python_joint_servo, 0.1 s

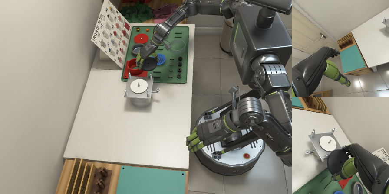R joints 59 43 -62 105 48 -70 37, 532 -150 942, 1 1 -100, 94 33 1, 94, tips 15 -6 124, 21 102 125, 4 103 126, -12 98 122, -27 96 107. L joints 6 85 43 106 89 -103 13, 348 478 1217, 0 0 -100, -100 0 0, 96, tips 15 12 123, 21 -106 124, 4 -106 125, -13 -107 122, -28 -104 102. Torso joints 447. Base. Camera 501 878 2087, 4 -57 -82, -99 6 -9
right.servo_j([1.027, 0.757, -1.075, 1.837, 0.842, -1.222, 0.641])
right.gripper.move(0.094)
right.move_thumb(0.015, -0.006, 0.124)
right.move_index(0.021, 0.102, 0.125)
right.move_middle(0.004, 0.103, 0.126)
right.move_ring(-0.012, 0.098, 0.122)
right.move_little(-0.027, 0.096, 0.107)
left.servo_j([0.113, 1.475, 0.751, 1.856, 1.552, -1.802, 0.225])
left.gripper.move(0.096)
left.move_thumb(0.015, 0.012, 0.123)
left.move_index(0.021, -0.106, 0.124)
left.move_middle(0.004, -0.106, 0.125)
left.move_ring(-0.013, -0.107, 0.122)
left.move_little(-0.028, -0.104, 0.102)
torso.move(0.447)
base.move(0.000, 0.000, 0.000)

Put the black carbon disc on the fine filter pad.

right.servo_j([1.105, 0.572, -1.092, 1.681, 0.814, -1.273, 0.643])
right.gripper.move(0.079)
right.move_thumb(0.015, 0.008, 0.126)
right.move_index(0.021, 0.093, 0.127)
right.move_middle(0.004, 0.101, 0.125)
right.move_ring(-0.012, 0.095, 0.122)
right.move_little(-0.028, 0.097, 0.106)
left.servo_j([0.115, 1.473, 0.753, 1.857, 1.552, -1.805, 0.226])
